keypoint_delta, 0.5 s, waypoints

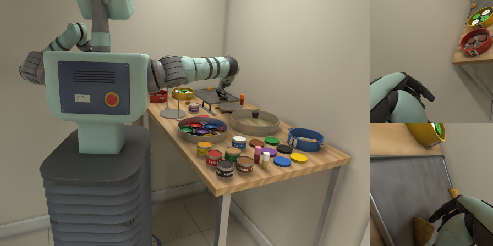R 240 487 1575, 36 91 20, -49 0 87, 32, tips 13 9 105, 13 70 105, 6 36 63. L -428 286 1355, 1 100 0, -19 0 -98, 28, tips 13 -12 104, 13 -67 106, 6 -37 62. Base. Camera 503, 1 38 92, 100 -3 0

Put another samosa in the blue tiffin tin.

R500500500496500508505500492t500506500i500493500m500500499 L500500500499500495501500504t500500500i500500500m500500500 B500500500
